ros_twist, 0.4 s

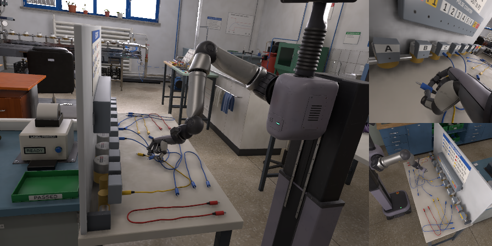R 526 -117 908, 43 28 -86, 53 -85 0, 2, tips 14 28 90, 16 47 92, 6 38 52, -8 36 47. Base. Camera 685 727 1352, -29 -90 -32, -96 27 10

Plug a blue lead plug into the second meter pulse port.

twist: {linear: {x: 0.015, y: -0.095, z: 0.011}, angular: {x: -0.03, y: 0.02, z: -0.73}}
gripper: {position: 0.000}
thumb: {thumb_x: 0.002, thumb_y: 0.001, thumb_z: -0.001}
index: {index_x: 0.000, index_y: 0.000, index_z: 0.000}
middle: {middle_x: 0.000, middle_y: 0.000, middle_z: 0.000}
ring: {ring_x: 0.000, ring_y: 0.002, ring_z: 0.000}
cmd_vel: {linear: {x: 0.000, y: 0.000}, angular: {z: 0.000}}
